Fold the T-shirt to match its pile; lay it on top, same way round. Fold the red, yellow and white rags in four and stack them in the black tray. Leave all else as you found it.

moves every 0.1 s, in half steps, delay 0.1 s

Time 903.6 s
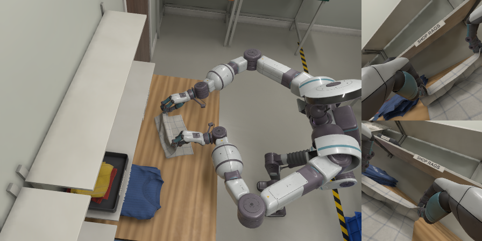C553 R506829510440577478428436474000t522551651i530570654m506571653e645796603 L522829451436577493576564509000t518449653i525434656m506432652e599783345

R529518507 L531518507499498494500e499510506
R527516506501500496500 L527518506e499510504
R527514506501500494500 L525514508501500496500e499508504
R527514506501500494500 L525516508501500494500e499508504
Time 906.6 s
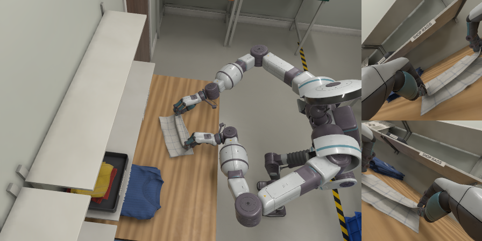C553 R524839514445581480424442472000t522552652i530569655m506568653e657795611 L539839455442581493581558510000t518449653i525434656m506432652e598789348

R502512500 L502512500
R500510500 L502512500
R500510500 L500510498
R500508500 L500508498
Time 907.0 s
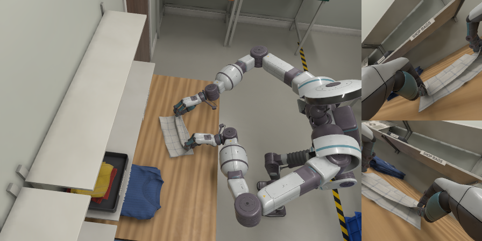C553 R524841514445581480424442472000t522552652i530569655m506568653e657797611 L539841455442581493581558510000t518449653i525434656m506432652e598790348

R500506500t502518493m500495498 L500506500t506475490
R500502500t501511496i499489496m500497499 L500502500t505484494i504515495m500500501
R500498500t500499500i499498499m499502501 L500498500t504496498i504505498m500500502
Rt499491501i499504500m499506501 L500496500t503506500i503492501m500496503
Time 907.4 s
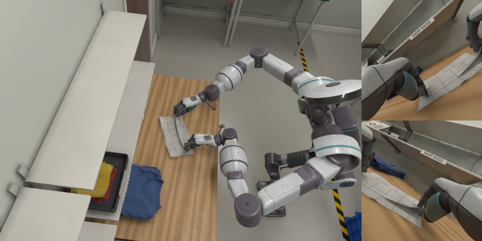C553 R524842514445581480424442472000t522551652i530569655m506568654e657797611 L539842455442581493581558510000t520450653i529434656m506432653e598791348

R502498500t499492502i500502500m500504501 L500496500t502503500i501497499m500500502
R502498500t500489501i500506500m500505500 Lt502506501i501492500m500497501
R500496500t500496500i500502500m500502500 L500498500t500502500i500499499m500499500
Rt500496500i500505500m500504500 L500498500t500505500i500496499m500495500
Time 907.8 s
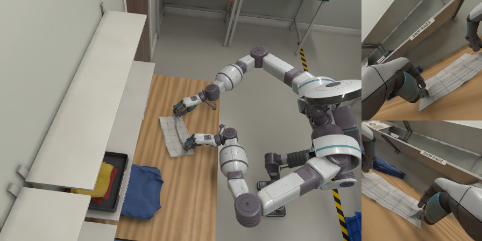C553 R524841514445581480424442472013t521541653i530574655m506574654e657797611 L539841455442581493581558510006t522455653i530427655m506429655e598791348

R500498500t500499500i500502500m500502500 L500496500t500501500i500500499m500499500
R500498500t500496500i500505500m500504500 Lt500504500i500496500m500496500
Rt500498500i500502500m500502500 L500498500t500502500i500498500m500498500
R500498500t500495500i500505500m500505500 L500498500t500505500i500495500m500495500
